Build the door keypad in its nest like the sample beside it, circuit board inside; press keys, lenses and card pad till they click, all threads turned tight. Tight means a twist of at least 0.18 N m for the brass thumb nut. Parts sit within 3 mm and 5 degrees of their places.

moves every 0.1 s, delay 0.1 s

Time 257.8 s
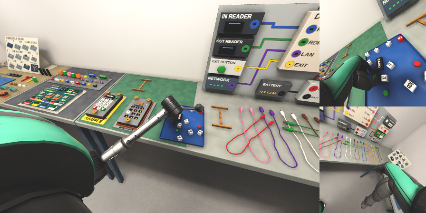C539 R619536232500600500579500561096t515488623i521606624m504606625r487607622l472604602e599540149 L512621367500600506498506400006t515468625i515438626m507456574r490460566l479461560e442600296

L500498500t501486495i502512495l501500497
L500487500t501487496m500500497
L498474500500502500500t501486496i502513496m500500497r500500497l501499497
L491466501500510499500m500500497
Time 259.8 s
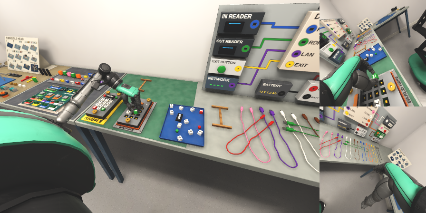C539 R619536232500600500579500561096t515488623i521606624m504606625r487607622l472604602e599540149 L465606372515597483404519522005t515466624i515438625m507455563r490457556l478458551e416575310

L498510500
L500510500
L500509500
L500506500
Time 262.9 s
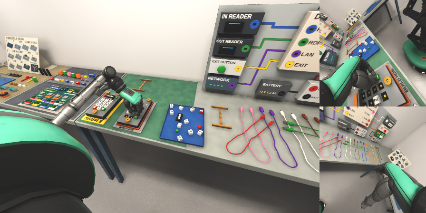C539 R619536232500600500579500561096t515488623i521606624m504606625r487607622l472604602e599540150 L465612372500600500405500530000t516459622i517445623m507457571r490459563l479460557e412576307

L500501500t499499501i500502501
L500503500t500496500i501505500
L500505500t500494500i501506500
L500505500i501506500
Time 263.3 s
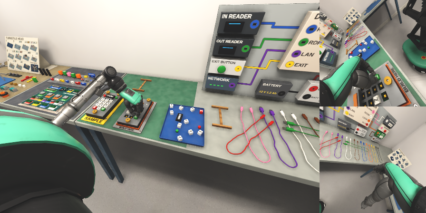C539 R619536232500600500579500561096t515488623i521606624m504606625r487607622l472604602e599540149 L465612372500600500405500530000t515462625i516442626m506456575r490460566l479461559e412576307

L500505500t500499499i500504499
Lt501494497i501507497m500500498r500500499l500500499
Lt501493497i501507497m500500497r500500497l500500498
Lt501491497i501506497m500500497
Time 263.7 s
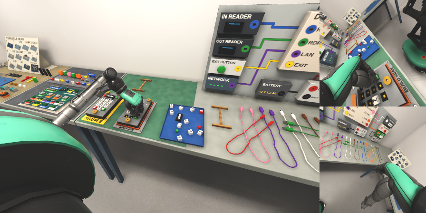C539 R619536232500600500579500561096t515488623i521606624m504606625r487607622l472604602e599540150 L465614372500600500405500530000t515460625i516447626m506456575r490460566l479461559e412576307

Lt501490497i501507497m500500497r500500497l501500497
Li501507496m500500497
L499501500t501495498i501502498m500500499r500500499l501500499
L499498501t500505499i499493499m500501502r500500502l500500502
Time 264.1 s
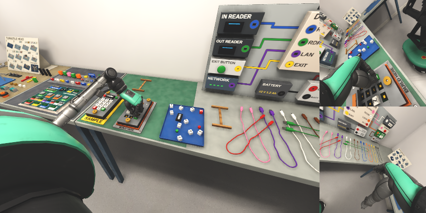C539 R619536232500600500579500561096t515488623i521606624m504606625r487607622l472604602e599540150 L465614372500600500405500530000t515461625i516448626m506456570r490460562l479461556e412576307

L499494501t500512500i499487500m500500505l500501502
L501489500500499500500t500514500i498486500m500500502l500501502
L510483496500496500500t500510500i499490500m500500502r500500502l500500502
L521480493500492499500t500504500
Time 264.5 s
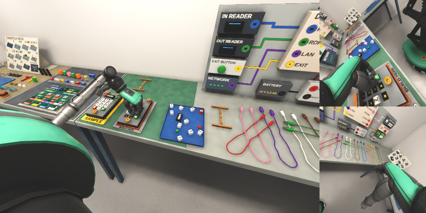C539 R619536232500600500579500561096t515488623i521606624m504606625r487607622l472604602e599540149 L465612372500600500404500529009t515470624i515436625m506456573r490460564l479461558e412576307

L538488489500485499500i500499500r500500502
L553498485500479499500
L561504483500476498500t500499500
L562504483500475498500i500501500
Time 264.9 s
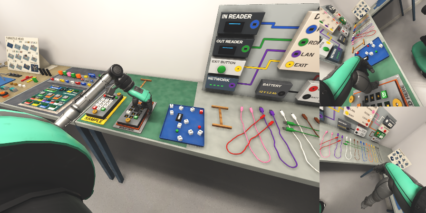C539 R619536232500600500579500561096t515488623i521606624m504606625r487607622l472604602e599540150 L480607368500600500400500509015t515475624i515432625m506457574r490460566l479461559e413579305

L561504483500475498500
L561503483501475498500e526521497
L562504483501475498500e533523498
L562504483501475498500e540522499
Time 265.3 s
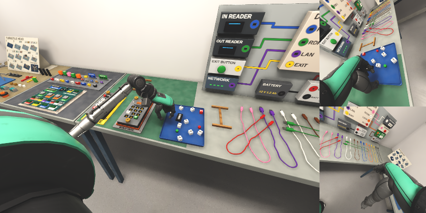C539 R619536232500600500579500561096t515488623i521606624m504606625r487607622l472604602e599540150 L506609361502600501404502473014t515474624i515433625m506457574r490460566l479461559e421586304

L562503483501475498500
L559503484501476498500
L550505487501480499500
L538508490501485499500
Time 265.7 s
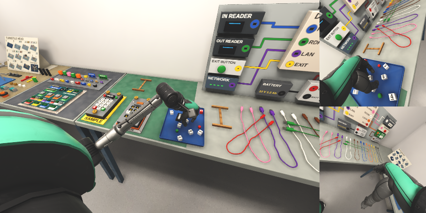C539 R619536232500600500579500561096t515488623i521606624m504606625r487607622l472604602e599540150 L531610354503600502419504441014t515474624i515433625m506457574r490460566l479461559e440594303

L521510494501492499500
L508510497500497499500
L501508499500499500500
L500504500
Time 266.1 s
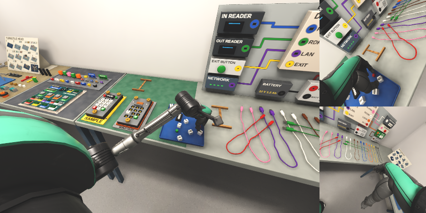C539 R619536232500600500579500561096t515488623i521606624m504606625r487607622l472604602e599540150 L542614351504600503429505430014t515474624i515433625m506457574r490460566l479461559e449597301

L500502500
hold
hold
hold
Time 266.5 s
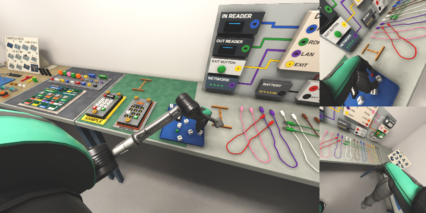C539 R619536232500600500579500561096t515488623i521606624m504606625r487607622l472604602e599540150 L542615351504600504429505430014t515474624i515433625m506457574r490460566l479461559e449598301

L499506500
L500512499
L500514499500501500500
L500512500t500498500i500502500
